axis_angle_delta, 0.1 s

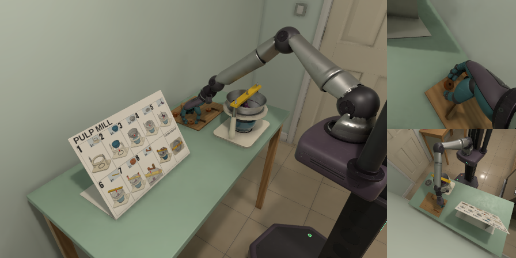R 695 159 25, 1 1 -100, 72 69 1, 37, tips 15 21 124, 24 73 125, 6 72 125, -10 40 66, -21 39 59. Base. Camera -158 860 719, 64 -53 -56, -64 -77 1

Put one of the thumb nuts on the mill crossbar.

position: 0.0 0.0 0.0; gripper: 3.1; thumb: 0.0 0.5 0.0; index: 0.0 -0.5 0.0; middle: 0.0 -0.4 0.0; ring: 0.0 0.0 0.0; little: 0.0 0.0 0.0
